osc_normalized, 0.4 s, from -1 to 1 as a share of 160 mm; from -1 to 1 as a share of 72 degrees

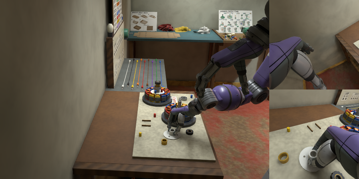R 470 -175 36, 31 22 -93, 56 -83 -1, 10, tips 15 28 124, 15 63 125, 6 44 69, -10 40 61. L 420 242 415, 0 0 -100, -100 0 0, 96, tips 15 12 123, 21 -106 124, 4 -106 125, -13 -107 122. Base. Camera 645 870 684, 0 -92 -39, -100 0 1

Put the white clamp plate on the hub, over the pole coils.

[-0.006, -0.027, 0.188, -0.007, -0.002, 0.007, 1.00, 0.000, 0.000, 0.000, 0.000, 0.000, 0.000, 0.001, 0.001, -0.021, 0.000, 0.007, -0.020, 0.000, 0.000, 0.000, 0.000, 0.000, 0.000, -1.00, 0.000, 0.000, 0.000, 0.000, 0.000, 0.000, 0.000, 0.000, 0.000, 0.000, 0.000, 0.000, 0.000, 0.000, 0.000]
